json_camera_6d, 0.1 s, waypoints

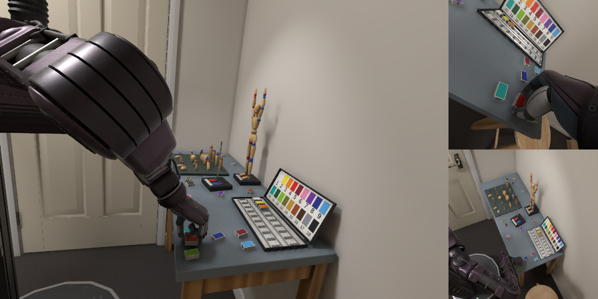R -78 214 502, -12 97 22, 98 8 19, 16, tips 13 19 105, 13 59 106, 6 37 62, -8 34 56, -18 33 50. Base. Camera 345, 12 -97 -22
{"arm": {"position": [-0.078, 0.214, 0.502], "rotation": [-0.166, -0.238, 0.957, 0.979, 0.079, 0.190], "gripper": 0.016, "thumb": [0.013, 0.019, 0.105], "index": [0.013, 0.059, 0.106], "middle": [0.006, 0.037, 0.062], "ring": [-0.008, 0.034, 0.056], "little": [-0.018, 0.033, 0.050]}, "base": [0.000, 0.000, 0.000]}

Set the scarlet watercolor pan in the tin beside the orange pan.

{"arm": {"position": [-0.056, 0.194, 0.507], "rotation": [-0.165, -0.238, 0.957, 0.979, 0.078, 0.189], "gripper": 0.000, "thumb": [0.014, 0.031, 0.102], "index": [0.015, 0.047, 0.103], "middle": [0.006, 0.037, 0.060], "ring": [-0.008, 0.034, 0.052], "little": [-0.018, 0.033, 0.048]}, "base": [0.000, -0.001, 0.000]}
